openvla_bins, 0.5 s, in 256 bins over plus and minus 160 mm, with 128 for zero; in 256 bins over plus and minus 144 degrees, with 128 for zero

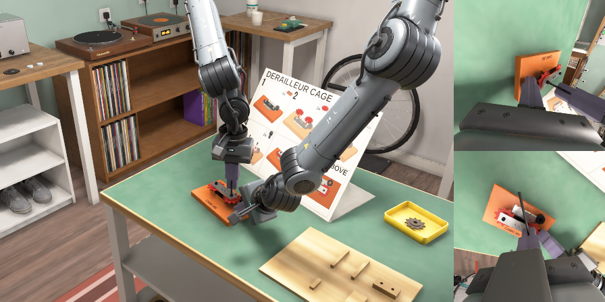R 14 80 1124, 0 87 49, 98 11 -19, 3. L 35 144 1111, -38 26 89, -33 -93 13, 0. Base. Camera 1539, 0 -87 -49

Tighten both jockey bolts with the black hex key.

127 128 128 128 122 125 1 128 128 128 128 128 128 0 128 128 128
